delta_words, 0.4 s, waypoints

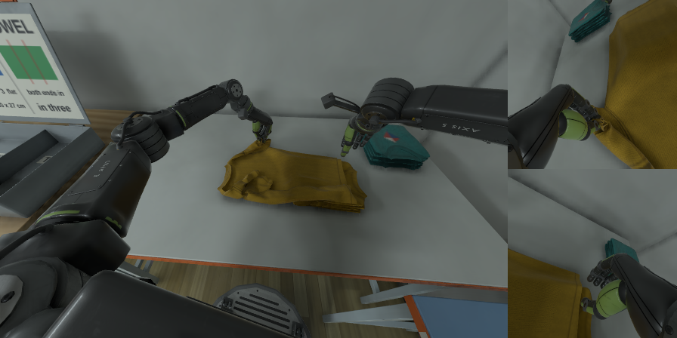R 285 344 407, 1 100 -1, 47 1 88, 30, tips 15 24 124, 21 70 125, 4 70 125, -12 70 122, -28 72 109. L 32 421 553, 1 100 0, -97 1 -25, 0, tips 15 -40 125, 21 -52 126, 5 -51 126, -12 -47 121, -28 -49 109. Base. Camera 460, 0 73 68, 100 0 0

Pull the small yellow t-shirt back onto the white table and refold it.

R left 4 down 18 away 55 ccw 15 close 1t500500500i500500500m500500500r500500500l501500500 L right 0 tipaway 0t505465482i498521490m500511494r500500500l500500500 B500500500
